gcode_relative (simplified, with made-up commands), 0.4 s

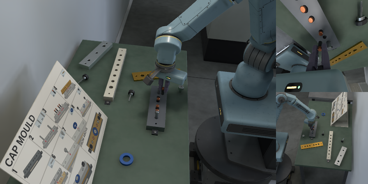R 441 204 74, 0 0 -100, 93 -36 0, 10. Camera 470 983 724, 6 -75 -66, -99 -12 5

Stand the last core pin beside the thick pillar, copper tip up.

G91 G1 X10.4 Y-3.4 Z-8.4 A-0.1 B-0.5 C0.8 S0.0
